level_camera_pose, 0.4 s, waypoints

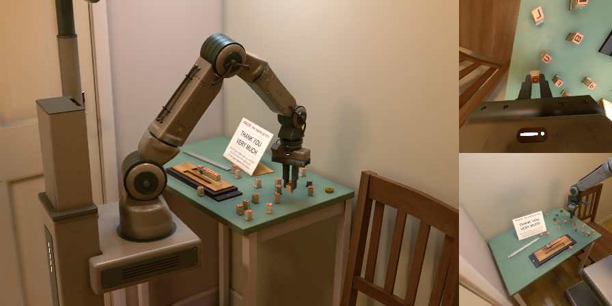R 186 787 1878, 0 100 0, -86 0 52, 15. Base. Camera 843, 0 34 94, 100 0 0
R547697719500600500414500552015 B500500500

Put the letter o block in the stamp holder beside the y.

R516690741500600500400500507012
